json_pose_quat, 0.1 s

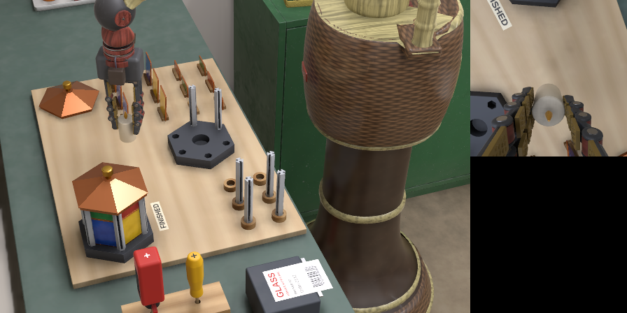R 657 279 1058, 1 0 -100, 98 -20 1, 36. Base. Camera 564 1667 2111, -8 -76 -65, -99 11 0
{"arm": {"position": [0.657, 0.279, 1.058], "rotation": [0.004, 0.776, 0.631, 0.004], "gripper": 0.036}, "base": [0.000, 0.000, 0.000]}

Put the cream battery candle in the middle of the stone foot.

{"arm": {"position": [0.605, 0.262, 1.055], "rotation": [-0.001, 0.770, 0.638, 0.000], "gripper": 0.032}}
